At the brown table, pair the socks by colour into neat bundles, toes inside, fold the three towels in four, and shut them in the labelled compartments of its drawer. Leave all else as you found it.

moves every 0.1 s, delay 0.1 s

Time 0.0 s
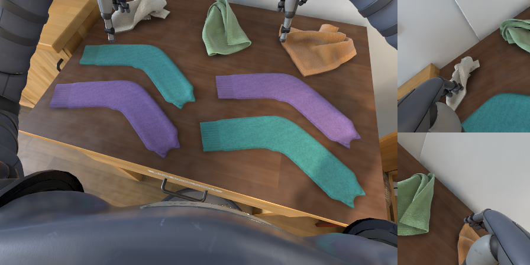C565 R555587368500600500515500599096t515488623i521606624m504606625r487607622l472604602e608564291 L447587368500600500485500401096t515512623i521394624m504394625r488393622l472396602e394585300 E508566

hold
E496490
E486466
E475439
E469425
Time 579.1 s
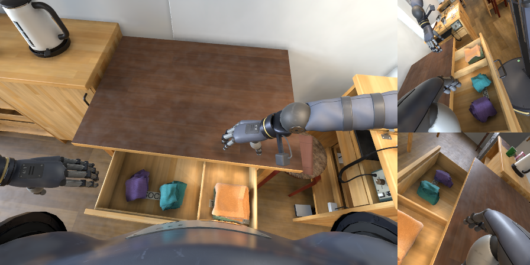C562 R537648313508600498404508526095t515492624i521602625m504602626r488602622l472602604e620556289 L412635278500600500402500482096t515522618i521385619m504385620r488384616l472387596e363533224 E500562

R528494523501504504500e515500478
R526496521501504503500e512499482
R523498517501503503500
R517500513501502503500
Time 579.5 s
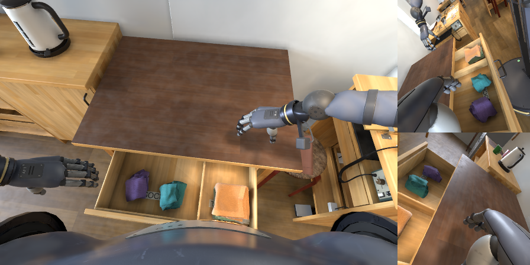C562 R550646323502600499406502533095t515492624i521602625m504602626r488602622l472602604e627556278 L412635278500600500402500482096t515522618i521385619m504385620r488384616l472387596e363533225 E500562

R512500509501502502500
R506499504
R502500501
hold
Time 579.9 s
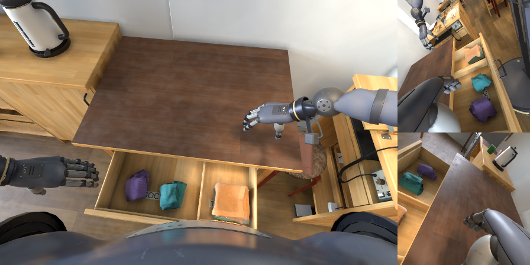C562 R553646326500600500406500535095t515492624i521602625m504602626r488602622l472602604e628556276 L412635278500600500402500482096t515522618i521385619m504385620r488384616l472387596e363533225 E500562

hold
L500506499500499502500t500496503i500504503m500503503r500504503l500504503
L501512497500497503500t500495503i500505503m500504503r500505503l500505504
L503518494500496504500t500495503i500506504m500505503r500505503l500505504
L503523491500495506500t500494503i500506503m500506503r500506503l500504503
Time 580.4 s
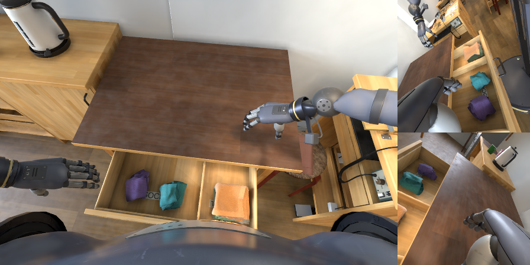C562 R553646326500600500406500534095t515492624i521602625m504602626r488602622l472602604e628556276 L412637277498600500402498480096t515519620i521388621m504387622r488387619l472390599e363534226 E500562

L504525490500494505500l500504503
L504525489500493504500t500491502i500506502m500503501
L505524487500492503500t500498501i500501501
L505522485501491502500m500501500
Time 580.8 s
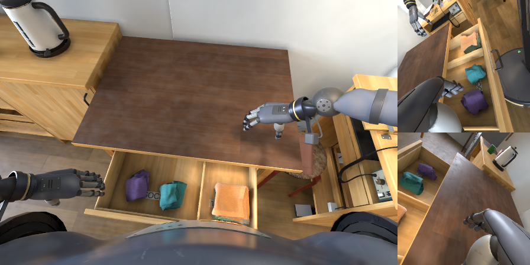C562 R553646326500600500406500534095t515492624i521602625m504602626r488602622l472602604e628556276 L413648273490600499405490472096t515512623i521395624m504393625r488393621l472395602e361537231 E500562

L506518484502491500500
L507515483502491497500e499510495
L506511484502492496500e500511487
L504508487502493496500e501510483
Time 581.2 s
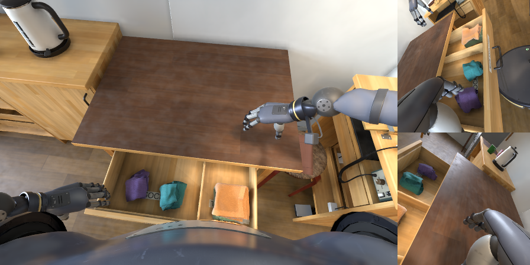C562 R553646326500600500406500534095t515492624i521602625m504602626r488602622l472602604e628556276 L416657266491600499409492458096t515512623i521396625m504394625r488393622l472396602e361541232 E500562

L504507487501493497500e501510480
L505507487501494497500
L507506488501495496500
Re500500499 L506507488501495496500e501507493
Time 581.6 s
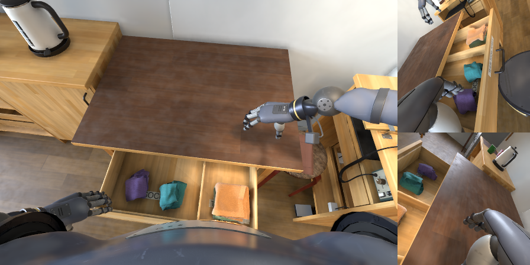C562 R553645326500600500406500534095t515492624i521602625m504602626r488602622l472602604e628556276 L418659260497600502414498449096t515512623i521396625m504394625r488393622l472396602e362545224 E500562

Re499497502 L505508488502493495500e498504511
L504511486503491496500e497505524
L503512485502490497500e496509528
L502510486502490497500
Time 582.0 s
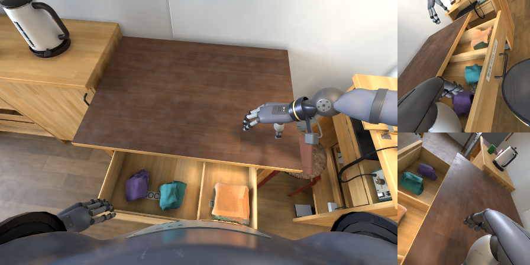C562 R553645326500600500406500534095t515492624i521602625m504602626r488602622l472602604e628556276 L421664255503600505420505440096t515512623i521396625m504394625r488393622l472396602e361548227 E500562

L503509486503490496500
L503508486503490496500
L502508487503490497500
L502509489503490497500
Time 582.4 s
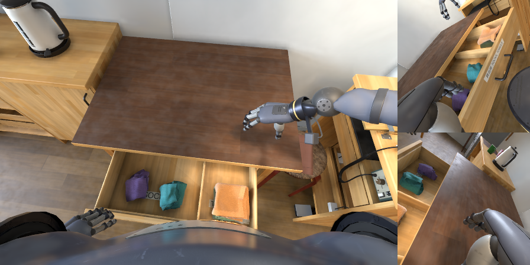C562 R553645326500600500406500534095t515492624i521602625m504602626r488602622l472602604e628556276 L422668249508599509431512429096t515512623i521396625m504394625r488393622l472396602e360555239 E500562

L503509489503490497500e505527512
L503509489503490497500e505526506
L503510488503490498500e506527504
L504511489503490498500e509531502
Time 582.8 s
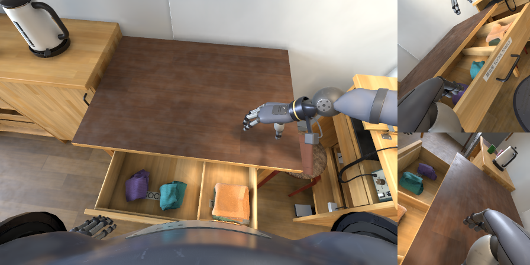C562 R553645326500600500406500534095t515492624i521602625m504602626r488602622l472602604e628556276 L423672244511598515444518420096t515512623i521396625m504394625r488393622l472396602e363567245 E500562

L506515490502489499500e510532498
L507518491502489499500e512533494
L509520491502490499500e513533491
L511522491502491500500e515532489
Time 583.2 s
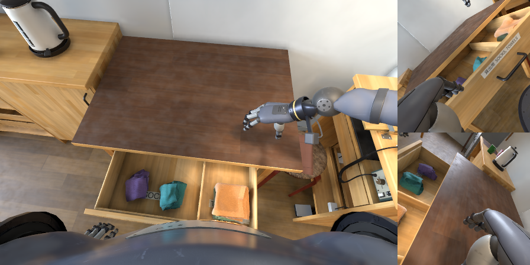C562 R553645326500600500406500534095t515492624i521602625m504602626r488602622l472602604e628556276 L426678239510597521458523412096t515512623i521396625m504394625r488393622l472396602e367581244 E500562

L511524492501492500500e516531490
L512524494501492500500
L512524497501493500500
L512524500501494500500
